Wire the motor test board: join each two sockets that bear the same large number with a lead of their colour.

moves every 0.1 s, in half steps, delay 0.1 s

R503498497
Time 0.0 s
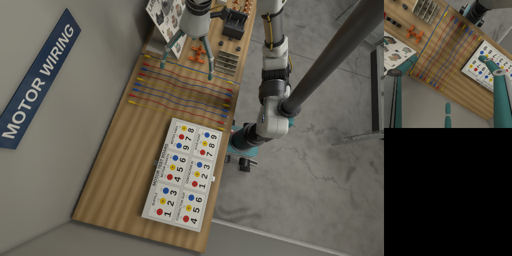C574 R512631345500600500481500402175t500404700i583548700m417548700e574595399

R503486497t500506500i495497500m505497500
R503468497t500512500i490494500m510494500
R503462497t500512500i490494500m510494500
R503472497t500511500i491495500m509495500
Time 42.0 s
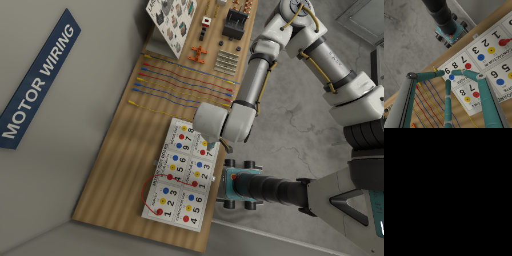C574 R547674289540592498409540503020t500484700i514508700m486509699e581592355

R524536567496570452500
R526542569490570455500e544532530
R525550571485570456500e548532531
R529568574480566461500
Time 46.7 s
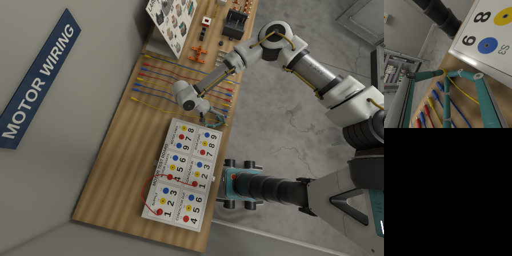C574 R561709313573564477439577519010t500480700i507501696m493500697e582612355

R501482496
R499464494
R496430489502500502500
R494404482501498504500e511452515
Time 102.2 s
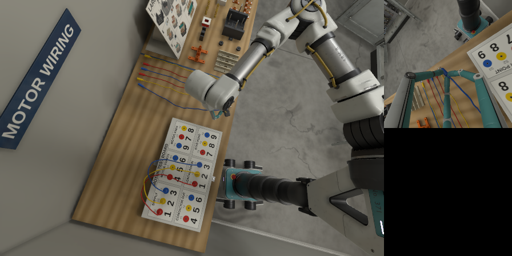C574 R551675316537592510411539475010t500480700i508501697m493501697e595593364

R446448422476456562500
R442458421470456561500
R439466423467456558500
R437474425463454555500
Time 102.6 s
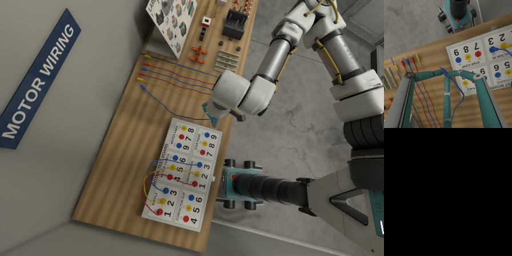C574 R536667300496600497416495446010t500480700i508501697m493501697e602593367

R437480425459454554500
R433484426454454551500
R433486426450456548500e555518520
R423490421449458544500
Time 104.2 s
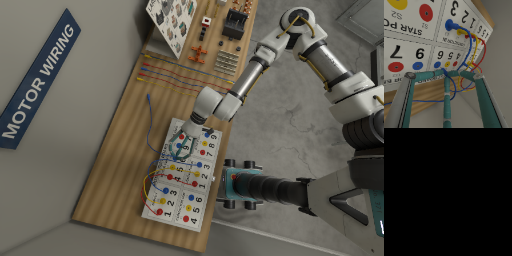C574 R504688266465572440464431438010t500480700i508501697m493501697e598607364

hold
R505504497506500501500
R505510497508500502500
R505514497508500502500
R502514498
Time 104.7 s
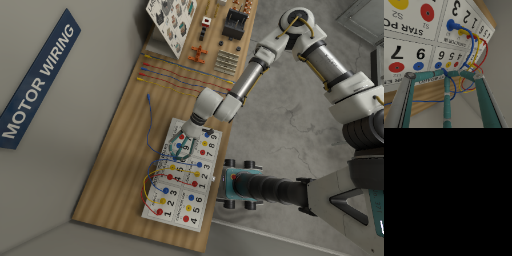C574 R505689266465573442465432436010t500480700i508501697m493501697e597608364

R502512498
R504510499
hold
R504504499
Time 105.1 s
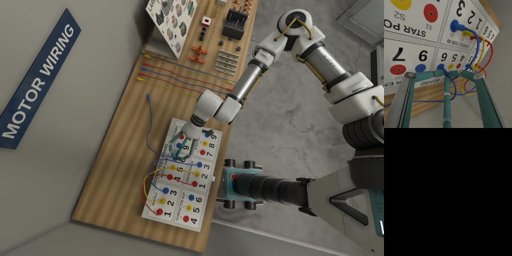C574 R505691267465574443465433435010t500480700i508502697m493501697e597609364

hold
hold
hold
R505508497505502497500
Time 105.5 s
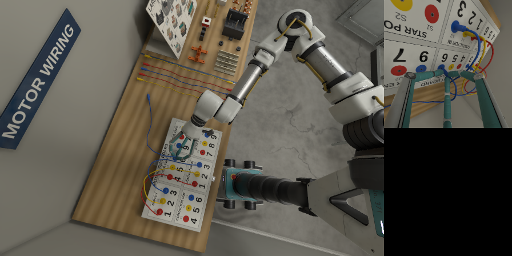C574 R505692267465574443465433435010t500480700i508502697m493502697e598609364

R506518499508504492500
R510532500511504488500
R511542505511504488500
R513546505
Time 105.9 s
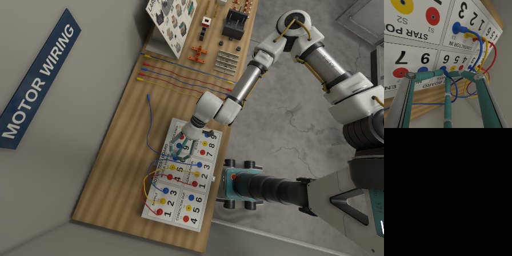C574 R506695267467578447461437433013t500480700i507506697m493506697e595609363

R513546505i486493495m515493494
R513540505m516491494
R510534502m513491496
R501516494
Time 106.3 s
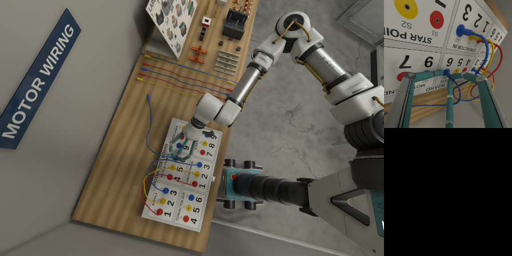C574 R506696268466578447460437433021t500480700i506513697m491514697e596610363

R494496489i489488496
R491488484
R491486486
hold
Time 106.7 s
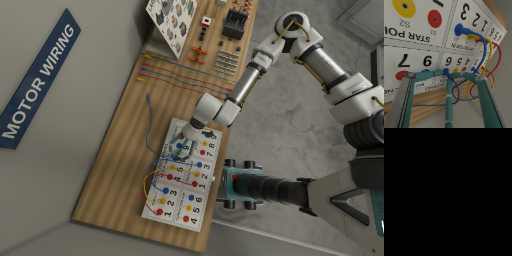C574 R505695267468579448459439432013t500480700i507506697m492506697e594610362

hold
R501496494i488497496
Ri488496496m511497496
Ri488495496m512496496
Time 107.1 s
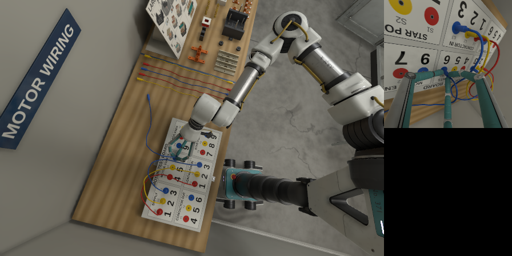C574 R505694267469580448459440432011t500480700i507503697m493503697e593609362

Rt500504500i507506503m492506503
Ri509508503m491508503
Ri510509503m490509503
R502498498i504503501m497503501
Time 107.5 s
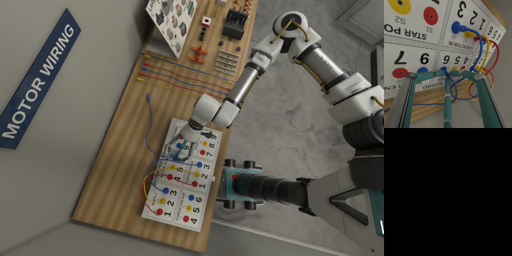C574 R505694266469580448459440432022t500484700i515509700m485509700e593609362

R505494503i499500500m501499500
R508484510
R513468517i498499500
R521444527
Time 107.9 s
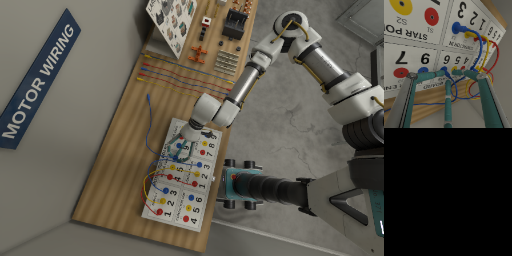C574 R505693268468580448459440432021t500484700i515509700m485509700e595608363

R522418538502500498500e544456524
R514394548510496494500
R497384559521488488500
R470404571537478482500
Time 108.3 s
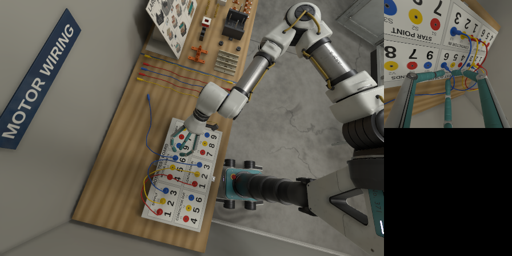C574 R508677277471583452459444428020t500484700i514509700m485509700e601600366

R449434581550472476500
R434462586559466472500
R430478585565466474500
R433488581569464476500e384454413
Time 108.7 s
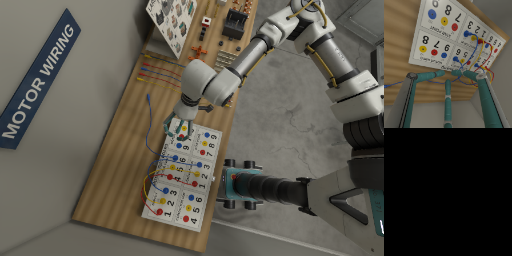C574 R501669291489595472466470411020t500484700i514509700m485508700e585592357

R435496582572464481500
R435500582575464486500
R435508582576464490500
R437520580575464494500
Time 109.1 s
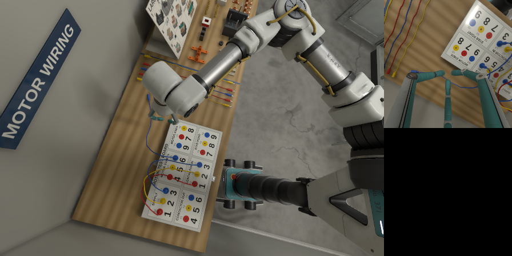C574 R491669308502599511485512402020t500484700i514509700m485508700e568586342

R441530579574464498500e442510430
R446548576575464502500e450524438
R449566573574464508500e457540445
R455592566565466510500
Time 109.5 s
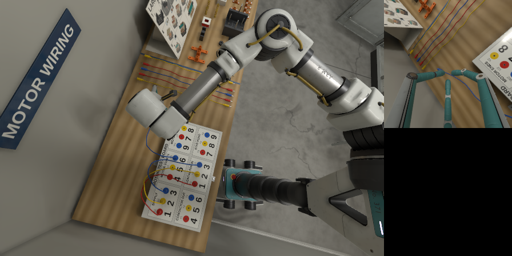C574 R480674325497585552505552415020t500484700i514509700m485508700e558589331

R461616555555470510500e472592461
R475624539537480508500e480608469
R487618522521488505500
R496592507509494504500
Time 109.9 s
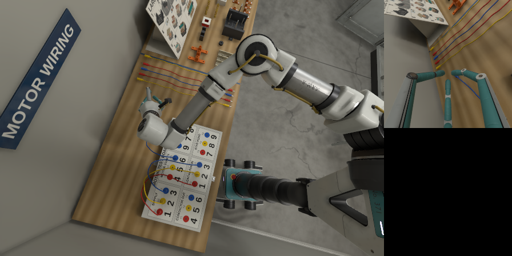C574 R473692336485566573514575435020t500484700i514509700m485508700e554604325

R502562500
R502534498
hold
hold
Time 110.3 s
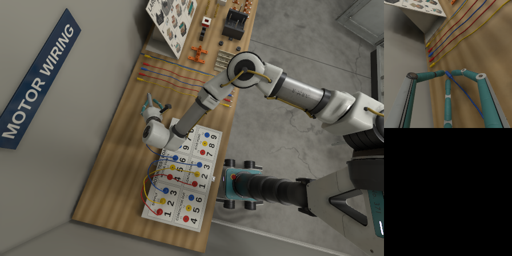C574 R472703337483564575514577438020t500484700i514509700m485508700e554610323

R501498496
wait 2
R500500500
R498504502
R491510504
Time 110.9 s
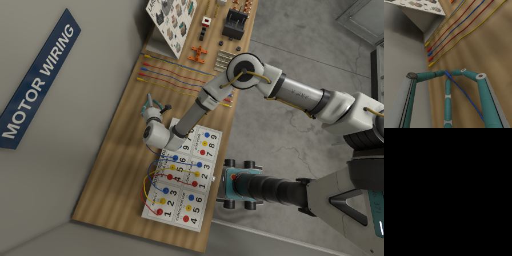C574 R472703337482564575514577438020t500484700i514509700m485508700e554611323

R488518508
R488522510
R489524512e499532487
R492520508500500500500e504532493
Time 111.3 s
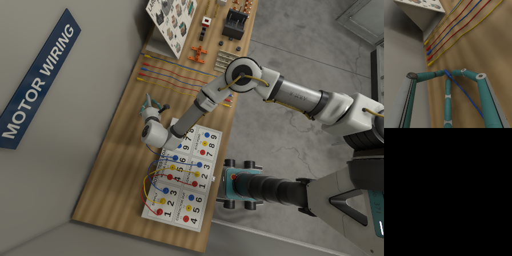C574 R469707339483564575514577438020t500484700i514509700m485508700e553614321

R497516503e507532497
Ri500501500
hold
hold
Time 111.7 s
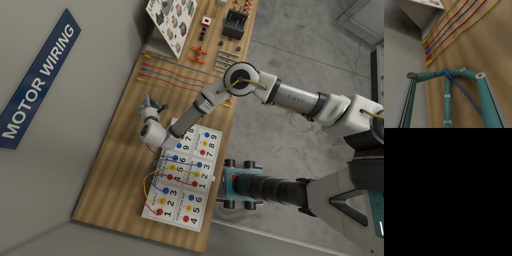C574 R469709339483564575514577438018t500484700i514505699m486506699e554617321

Rt500496500i486495497m513495497
Ri478491491m522490491
Ri482492492m519491492
Ri486497494m515497494
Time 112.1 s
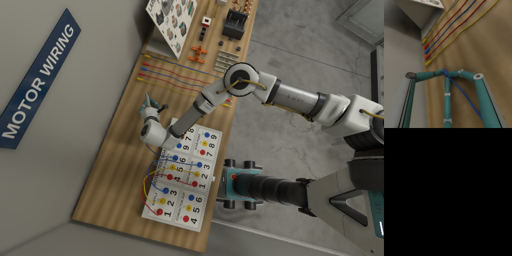C574 R469710339483564575515577437010t500480700i507500697m493500697e554618321

Ri487501496m514501495
hold
R502496498
hold
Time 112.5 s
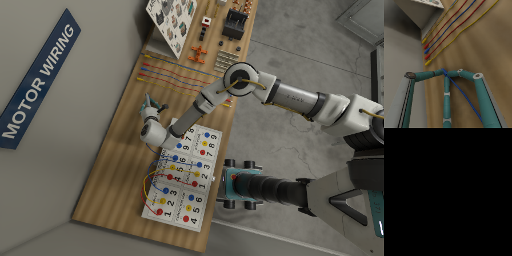C574 R469710340483564575515577437010t500480700i507501697m493501697e554618321

hold
R503484497
R503466495
R507436489498500500500
R510410482496500499500
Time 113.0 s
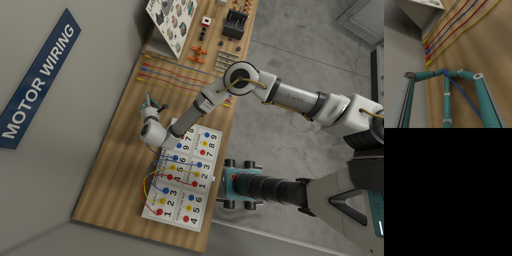C574 R469707339483564575515577438010t500480700i507501697m493501697e554615322

R518384467492500498500
R528370449484500497500e512420538
R536370430475502494500
R546378414465502490500
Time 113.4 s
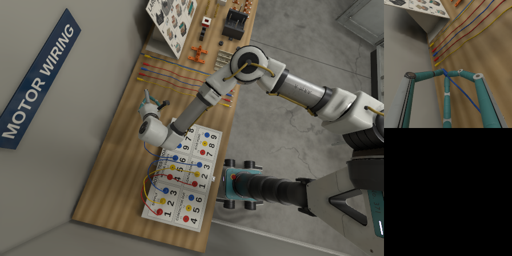C574 R472688333483569570516572433010t500480700i507501697m493501697e557602329

R551398401456502488500
R552412393450502487500
R555426389446504486500
R558438386444504485500
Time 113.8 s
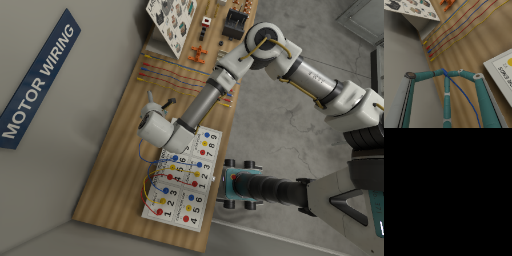C574 R480672315488586550519552416010t500480700i507501697m493501697e561593335

R560448384442502485500
R561458382442502485500
R561466380441502487500e520494523
R562474378441502487500e520496523
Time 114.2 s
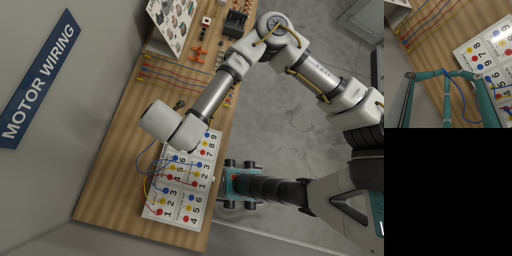C574 R491665293496598519520519404010t500480700i507501697m493501697e564591339

R562478378441502487500
R562480378441502487500
R562484378441502487500
R562490378441502487500
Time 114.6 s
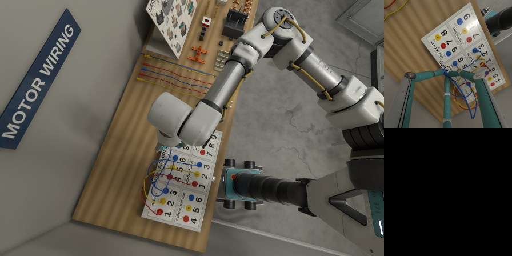C574 R501661270503599485519484403010t500480700i507501697m493501697e568593343

R564494377443502487500
R565498375445502488500e518546518
R565504371451502489500e512542511
R565512371459502491500e500542498
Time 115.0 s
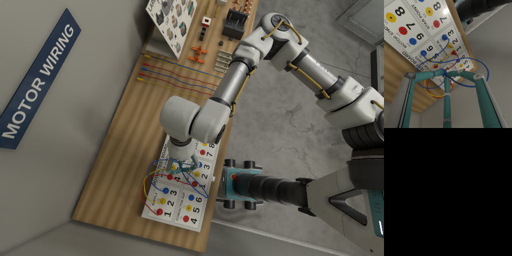C574 R512660247509588453516452414010t500480700i507501697m493501697e570601346

R562536377468500495500e492548488
R555562391478500497500
R536592428
R518612463494500499500
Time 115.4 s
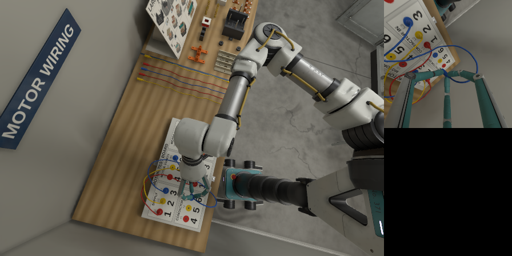C574 R523668224511578438514437424010t500480700i507501697m493501697e568609343

R506606491
R502588500
R502560498e506526499
R502540498e502514498
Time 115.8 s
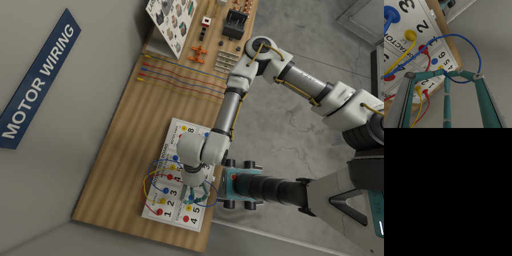C574 R523684223512577437514436424010t500480700i507501697m493501697e569618342

R503522497
R502510498
hold
hold
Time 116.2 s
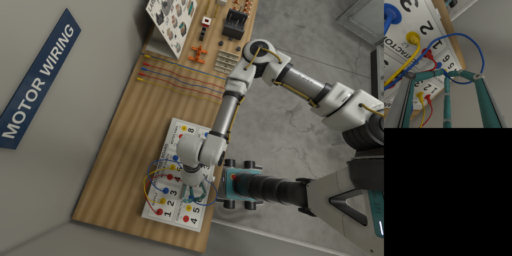C574 R523688223512577437514436424010t500480700i507501697m493501697e569618342

R502500498
R500506500497500495500
R500512502492500490500
R500514502
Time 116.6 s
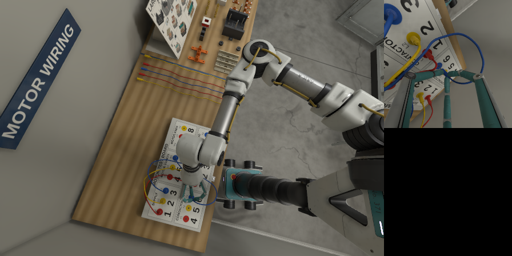C574 R523689223513576436513435425010t500480700i507501697m493501697e569619341

R500514502
R502512500
R502510498
R502508498
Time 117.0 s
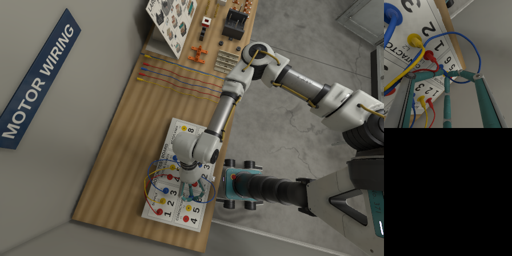C574 R523691223515574434511433427010t500480700i507501697m493502697e569621341

R502506498
hold
hold
hold
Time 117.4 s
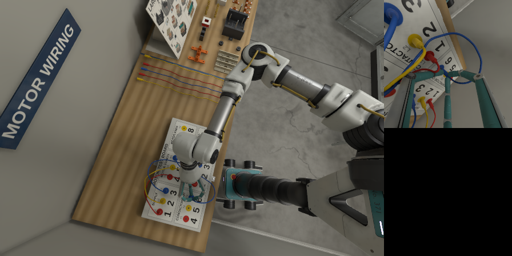C574 R523692224515574434511433427011t500480700i507502697m493503697e569622341

hold
R504510501505498503500
R503518503509496506500
R505532505512494509500
R504540509514494509500
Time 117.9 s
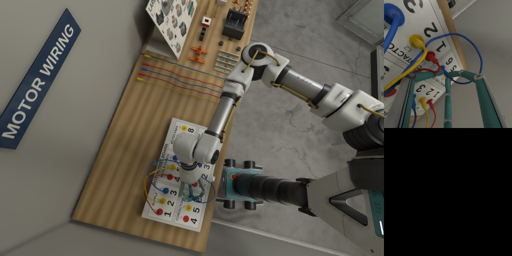C574 R523693224514577437514436425012t500480700i508505697m493506697e569621341

R506542510
R506542511
R507536508
R507530504
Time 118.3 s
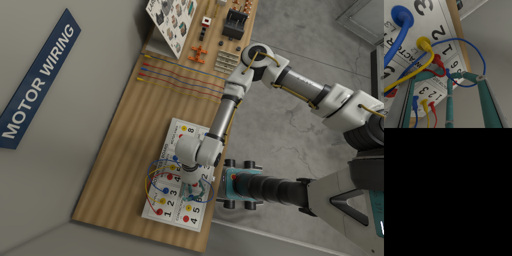C574 R523696226512579440518439423020t500480700i507512697m492512697e569622341

R505514495i489489496
R503498486m513489496e490490492
R504490482
R504488482
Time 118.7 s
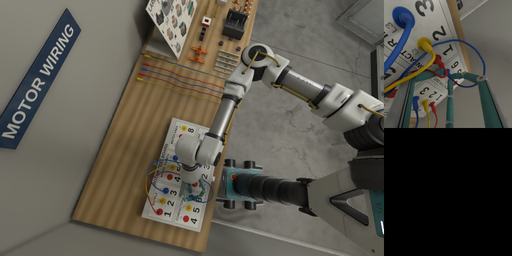C574 R523695225513579440517439423015t500480700i507508697m493508697e568621340

hold
R504494493m512498497
Rm511498497
Ri489496496m512497496
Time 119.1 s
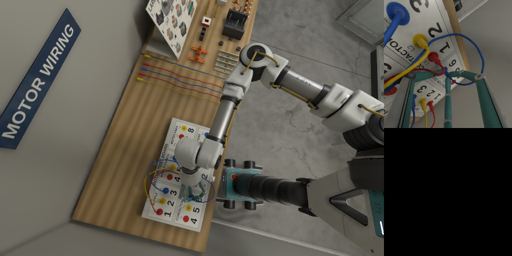C574 R523694224513580441517440422012t500480700i508504697m493504697e567620339

Ri489495496m512495496
Rt500504500i507505503m492505503
Rt500505500i508506503m491506503
Rt500505499i508508503m490507503
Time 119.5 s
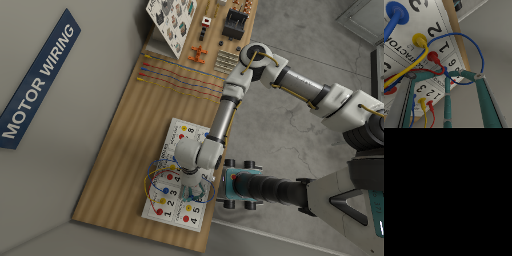C574 R523694224513580441517440422019t500483700i514508700m486508699e567620339

R502498498i503503501m496502501
R502494500t500502500i499500500m501500500
R500484508t500501500
R497472516
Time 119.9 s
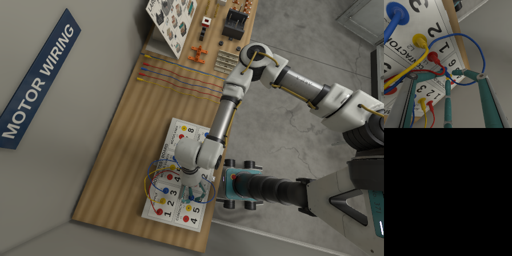C574 R523694224513580441517440422020t500485699i515509700m485509700e567620339

R494448529
R493420539t500499500
R495390548506506501500
R503370550512514503500t500498501e526424541
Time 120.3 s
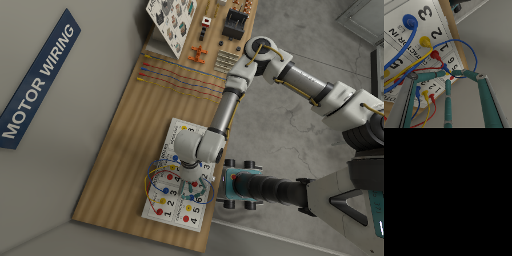C574 R521679232511581442516441421020t500485699i514509700m486509700e570614344

R521384570524526503500t500499500
R539416593534538503500
R552456608543550499500
R554480608548558498500
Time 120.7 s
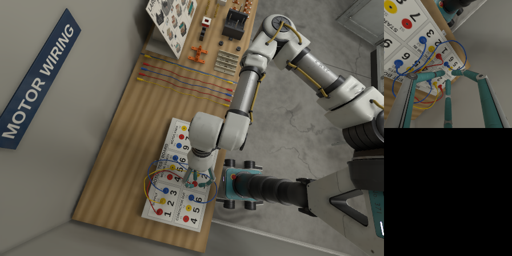C574 R527666249498591458497458409020t500484699i514509700m486509700e579601353

R549494601551560493500
R547500594552562489500e517466514
R543504593551562483500
R543508593549562480500
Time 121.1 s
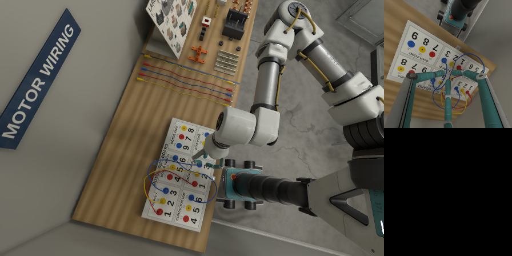C574 R534667266494599484465483408020t500484699i514509700m486509700e583595356

R542512595546562475500
R540514597545562471500e495484495
R538516598542564466500e497488497
R537520600539564464500e495494495
